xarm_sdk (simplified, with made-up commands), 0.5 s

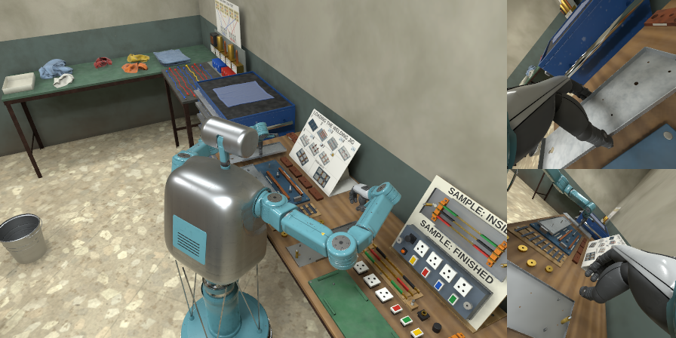R 392 -437 192, 15 21 -97, 55 79 26, 22, tips 15 29 124, 22 65 125, 4 65 125. L 662 271 50, 1 2 -100, -51 -86 -2, 91, tips 15 5 124, 21 -101 126, 4 -100 125. Base. Camera -764 -845 1198, 64 51 -57, 61 -79 -4
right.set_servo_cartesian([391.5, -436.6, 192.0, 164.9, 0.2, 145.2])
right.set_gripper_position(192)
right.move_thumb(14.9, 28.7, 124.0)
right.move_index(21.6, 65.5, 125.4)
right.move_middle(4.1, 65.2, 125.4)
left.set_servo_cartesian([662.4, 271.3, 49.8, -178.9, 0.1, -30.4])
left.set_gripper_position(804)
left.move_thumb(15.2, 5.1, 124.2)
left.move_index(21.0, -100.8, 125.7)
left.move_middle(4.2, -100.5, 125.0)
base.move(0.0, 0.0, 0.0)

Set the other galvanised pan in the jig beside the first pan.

right.set_servo_cartesian([391.4, -436.7, 191.7, 164.9, 0.2, 145.2])
right.set_gripper_position(196)
right.move_thumb(14.7, 28.7, 124.0)
right.move_index(21.5, 65.5, 125.4)
right.move_middle(4.0, 65.4, 125.4)
left.set_servo_cartesian([616.1, 175.6, 112.7, -179.2, 0.0, -65.0])
left.set_gripper_position(673)
left.move_thumb(15.8, -30.5, 124.0)
left.move_index(20.7, -79.9, 128.7)
left.move_middle(4.3, -86.2, 125.0)
base.move(-0.1, 0.0, 0.0)
